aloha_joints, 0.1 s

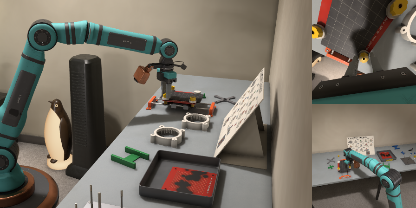R joints 1 18 84 0 77 164, 836 -19 89, 0 0 -100, 25 -97 0, 34. Base. Camera 358 -1676 687, 23 91 -35, 97 -24 2
[0.025, 0.314, 1.475, 0.000, 1.348, 2.865, 0.31, 0.000, 0.000, 0.000]

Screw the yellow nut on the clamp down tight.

[0.024, 0.314, 1.475, 0.000, 1.349, 2.386, 0.31, 0.000, 0.000, 0.000]
